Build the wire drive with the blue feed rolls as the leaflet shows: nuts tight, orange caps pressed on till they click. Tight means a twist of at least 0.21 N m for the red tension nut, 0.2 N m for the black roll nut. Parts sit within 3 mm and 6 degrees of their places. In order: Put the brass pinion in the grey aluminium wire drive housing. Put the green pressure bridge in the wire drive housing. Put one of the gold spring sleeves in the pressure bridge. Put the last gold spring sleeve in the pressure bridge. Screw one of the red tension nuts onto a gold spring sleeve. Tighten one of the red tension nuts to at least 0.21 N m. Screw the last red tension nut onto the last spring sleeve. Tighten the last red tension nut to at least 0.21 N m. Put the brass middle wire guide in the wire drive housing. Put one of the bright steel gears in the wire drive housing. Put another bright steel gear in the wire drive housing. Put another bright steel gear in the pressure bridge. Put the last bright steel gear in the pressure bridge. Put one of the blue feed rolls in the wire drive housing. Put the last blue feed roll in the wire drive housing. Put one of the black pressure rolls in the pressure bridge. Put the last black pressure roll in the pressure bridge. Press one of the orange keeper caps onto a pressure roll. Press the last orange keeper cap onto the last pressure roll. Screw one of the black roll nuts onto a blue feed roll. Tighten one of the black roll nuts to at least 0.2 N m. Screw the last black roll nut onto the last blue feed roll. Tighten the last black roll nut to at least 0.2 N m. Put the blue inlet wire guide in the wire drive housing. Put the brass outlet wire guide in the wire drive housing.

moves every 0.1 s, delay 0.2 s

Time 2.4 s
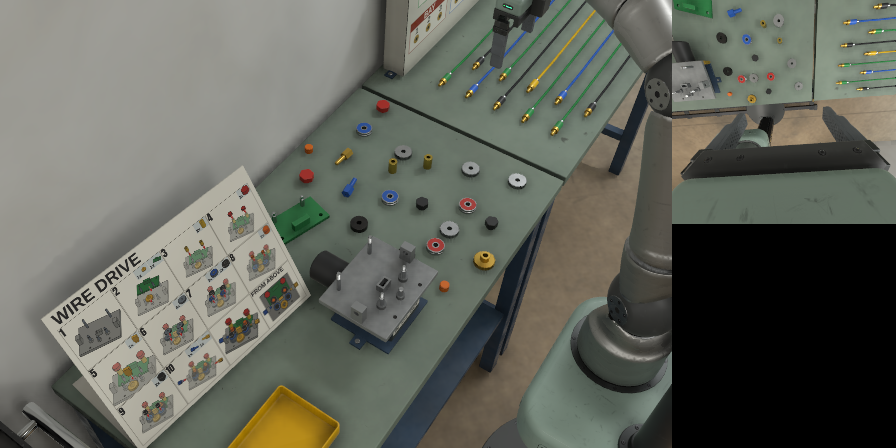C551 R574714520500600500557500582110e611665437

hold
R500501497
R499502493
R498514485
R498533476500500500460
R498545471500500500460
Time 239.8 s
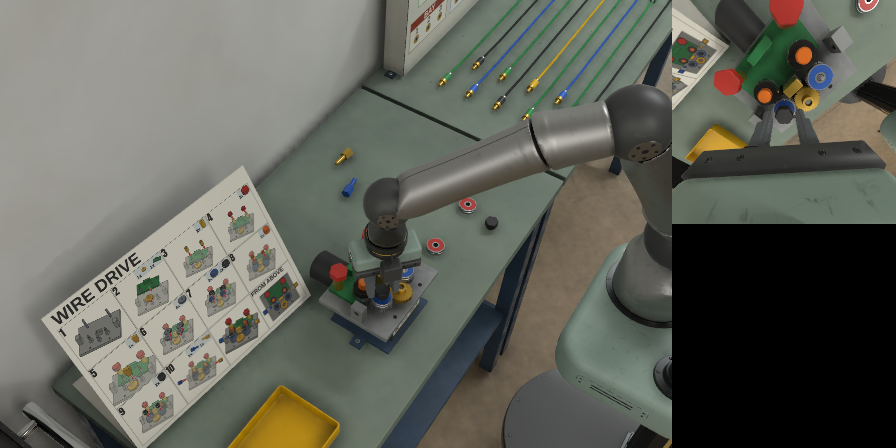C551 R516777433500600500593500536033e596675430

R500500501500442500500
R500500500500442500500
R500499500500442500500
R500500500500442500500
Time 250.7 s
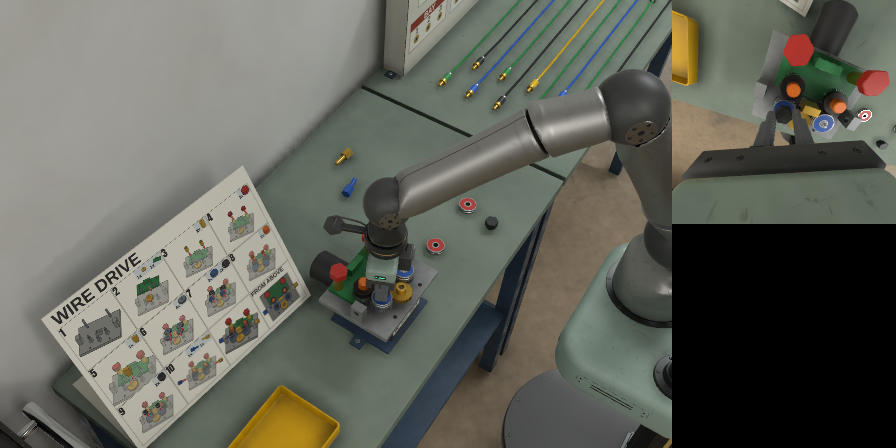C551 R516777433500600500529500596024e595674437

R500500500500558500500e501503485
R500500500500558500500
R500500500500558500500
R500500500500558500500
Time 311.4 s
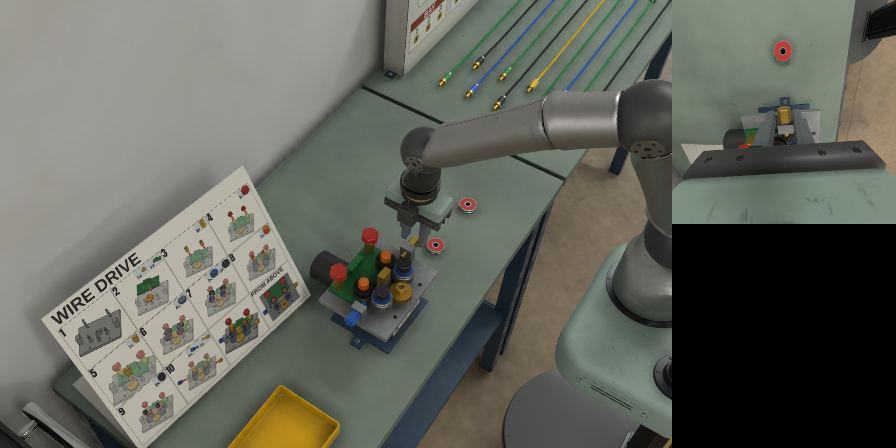C551 R532779464500600500581500442025e601672430

R519458500500500500528
R517465500
R512478500
R505490500
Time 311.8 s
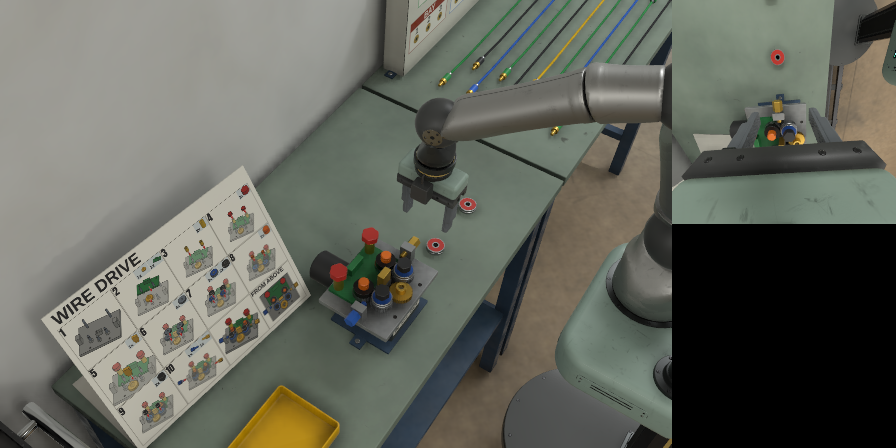C551 R538763464499600500581500442070e615666436

R502497500
hold
hold
hold
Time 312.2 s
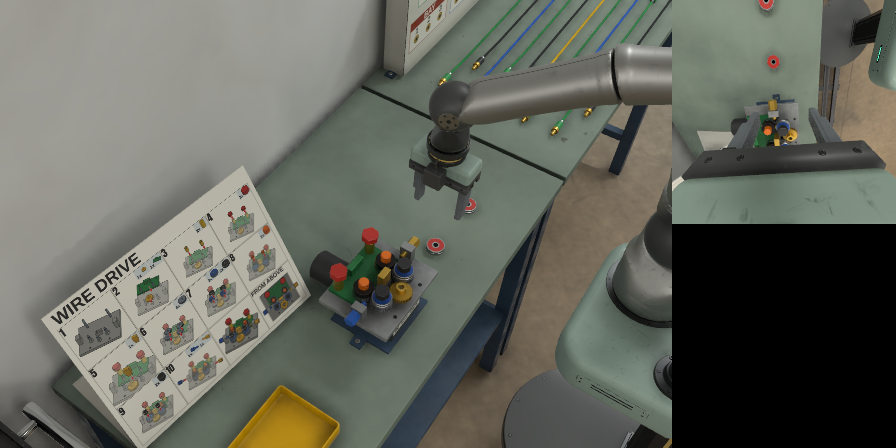C551 R541757464500600500581500442070e622664439

hold
hold
hold
hold
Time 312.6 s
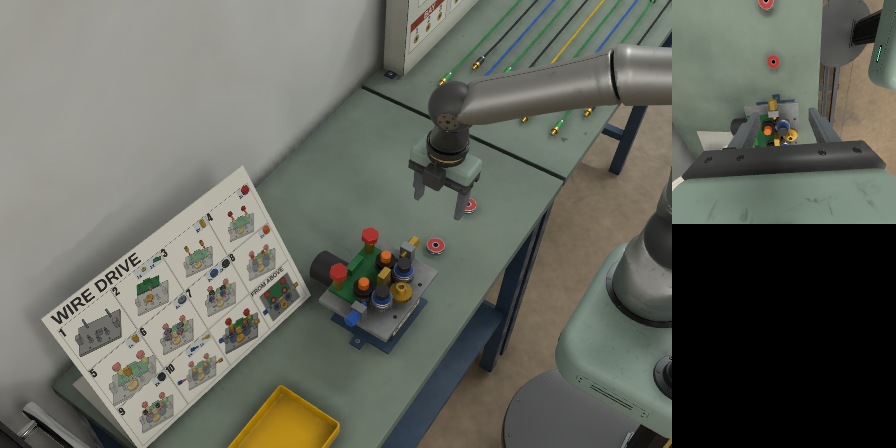C551 R541757464500600500581500442070e621664439

hold
hold
hold
hold
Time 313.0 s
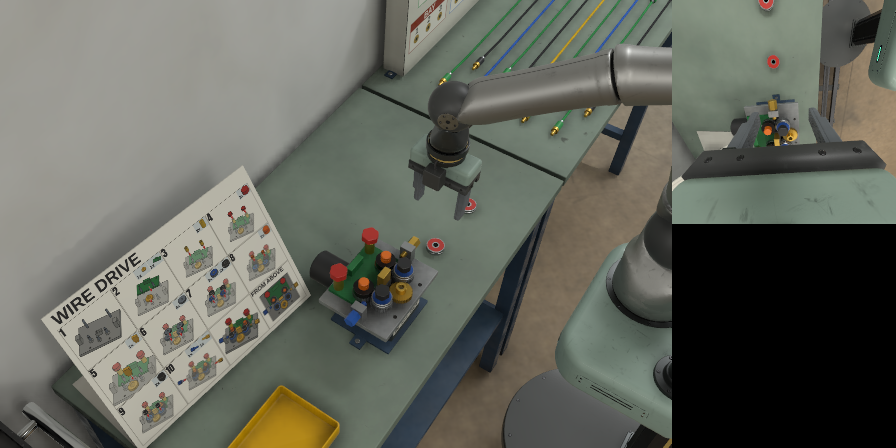C551 R541757464500600500581500442070e621664439

done
